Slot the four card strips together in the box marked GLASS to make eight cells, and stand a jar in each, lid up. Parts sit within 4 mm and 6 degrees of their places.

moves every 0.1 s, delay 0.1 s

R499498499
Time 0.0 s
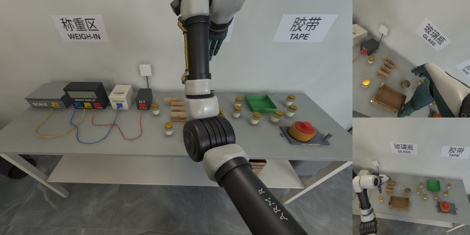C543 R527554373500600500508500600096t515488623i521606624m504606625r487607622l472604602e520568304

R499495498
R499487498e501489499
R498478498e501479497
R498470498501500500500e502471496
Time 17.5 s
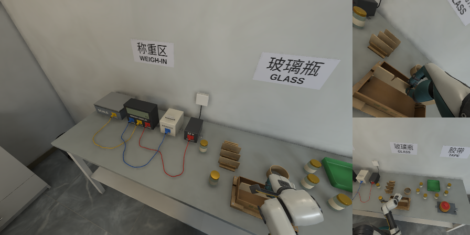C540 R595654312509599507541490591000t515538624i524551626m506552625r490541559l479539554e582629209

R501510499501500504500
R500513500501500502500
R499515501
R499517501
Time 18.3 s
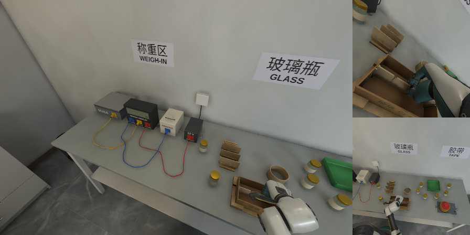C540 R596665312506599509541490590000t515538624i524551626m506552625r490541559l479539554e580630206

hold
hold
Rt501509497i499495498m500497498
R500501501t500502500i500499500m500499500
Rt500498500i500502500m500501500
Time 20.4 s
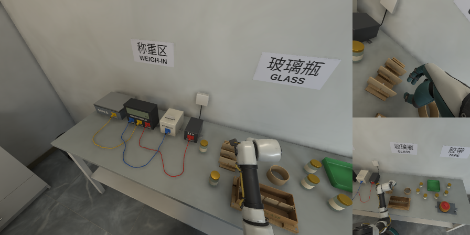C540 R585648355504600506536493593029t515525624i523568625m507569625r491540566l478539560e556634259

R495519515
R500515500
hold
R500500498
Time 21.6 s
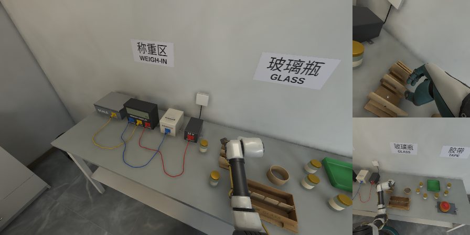C540 R583661365505600507536492593017t515531624i524562626m506564625r491540566l478539560e552632264

R499508499500500500500t500504500i500494500m500496500
Rt500504500i500494500m500496500
Rt500504500i500494499m500496500
Rt500505500m500496500
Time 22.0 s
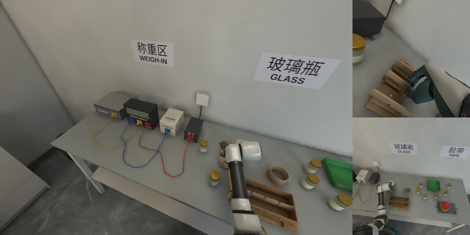C540 R583665365505600507536492593005t515536624i524554626m506558625r491540566l478539560e552633263

Rt499500500i500499500m500496501
Rm500495501
Rt500504499i499498499m500500499
Rt501510497i499495498m500499498r500500499l501500499
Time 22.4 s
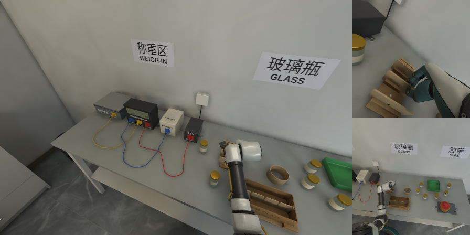C540 R582665365504600507536492593002t515536625i524553626m507553626r491540566l478539560e552633263

Rt502515495i498494497m499497497r500500497l501500497
Rt501516495i498492497m499495498
Rt501515495r500500497l501500497
R499498500i498491497r499500497l500500498
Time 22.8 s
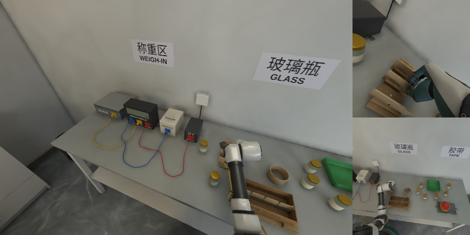C540 R582665365504600507536492593000t515539624i524553625m506553624r491540564l479539557e552633263

Rl500500498
Rr500500497l500500498
hold
Ri498493497r500501498l501499500
hold
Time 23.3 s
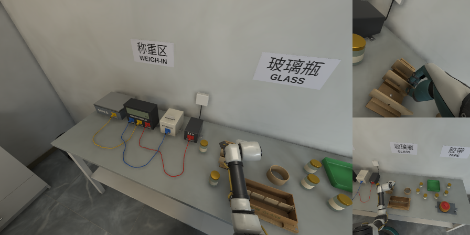C540 R582665365504600507536492593000t515539624i524552626m506553625r490541559l479539554e552633263

hold
Rl501499500
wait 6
R499488500
R499476500
R499460500
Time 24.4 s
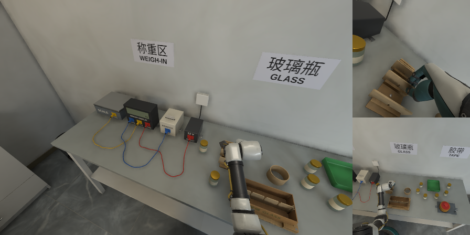C540 R582663365504600507536492593000t515539624i524553626m506553625r490541559l480538554e552633263

R500453498500498500500
R500455493500490500500
R501465487500480500500
R502478478500472500500
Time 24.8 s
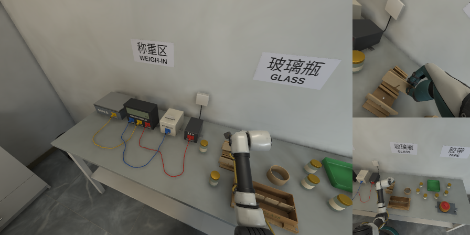C540 R583645363504600508524492597000t515539624i524552626m506553625r490541559l480538554e557631265

R504486472500469500500
R504493468499468500500
R503495467499467500500
R502498466500467501500
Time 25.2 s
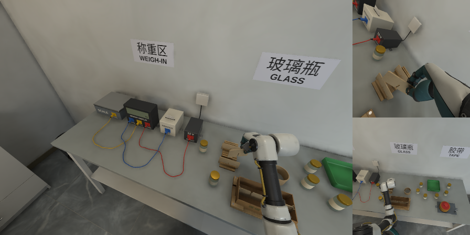C540 R584642352501600508481492598000t515539624i524552626m506553625r490541559l480538554e576630255

R503498466500467501500
R503499466499467501500
R504499467499467501500
R504501467500467501500
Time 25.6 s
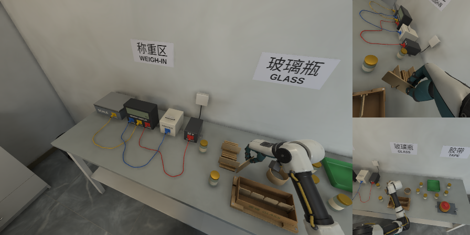C540 R585642341498600507445493583000t515539624i524552626m506553625r490541559l480538554e594624245

R504502468500468501500
R503506469500468501500
R503510473499469501500
R502516481499477501500
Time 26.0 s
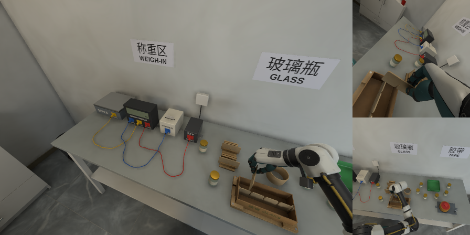C540 R586643328495600506415492552000t515539624i524552626m506553625r490541559l480538554e608612238

R501517492500486501500
R499512498500494500500
hold
hold
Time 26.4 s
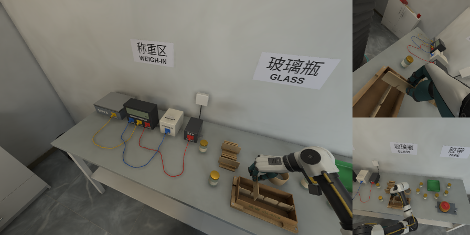C540 R587649325493600505407492535000t515539624i524552626m506553625r490541559l480538554e607613239

hold
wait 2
R500498499
hold
hold
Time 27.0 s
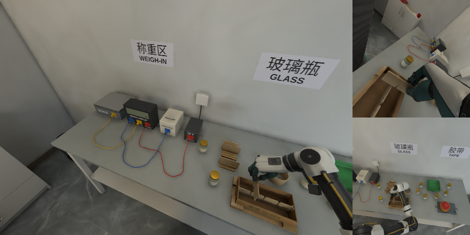C540 R587649325493600505407492536000t515539624i524552626m506553625r490541559l480538554e607613239

hold
R498499495504503501500
R497499492507505502500
R497499492506504502500
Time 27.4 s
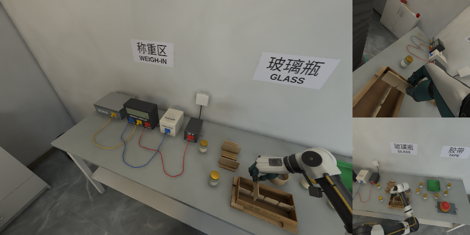C540 R587649324493599508408490538000t515539624i524552626m506553625r490541559l480538554e609612236

R498500496
R498502499503500500500
R498503499504500498500
R498504498
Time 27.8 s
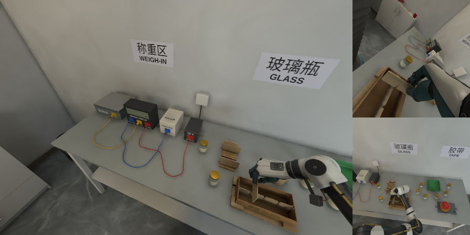C540 R586650323493599514409487539000t515539624i524552626m506553625r490541559l480538554e613607230

R498505497
R498504497
R498503498499500501500
R499503500496500501500
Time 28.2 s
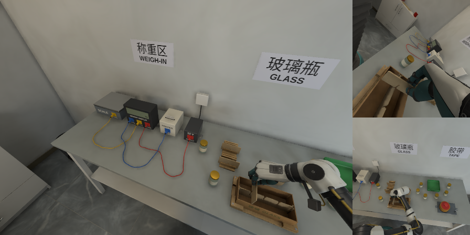C540 R586652322493599515409488539000t515539624i524552626m506553625r490541559l480538554e613607228

R500504503494500502500
R500507504494500502500
R500510504495500502500
R500511502
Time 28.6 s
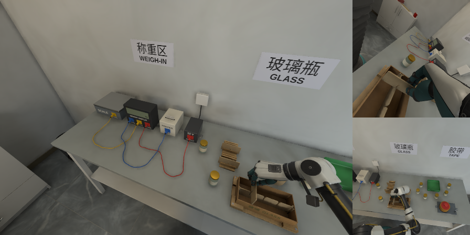C540 R586655322490599508409488540000t515539624i524552626m506553625r490541559l480538554e609611232

R499511500498500501500
R499510499
R499511500500500500500
R499512500
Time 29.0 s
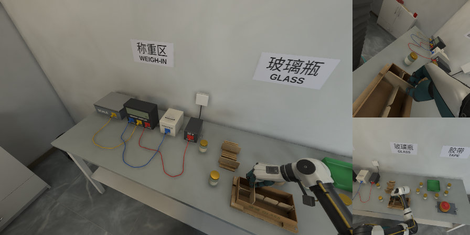C540 R586660323489599506409487540000t515539624i524552626m506553625r490541559l480538554e605616234

R499513500
R499512500
R499509500
R499505500
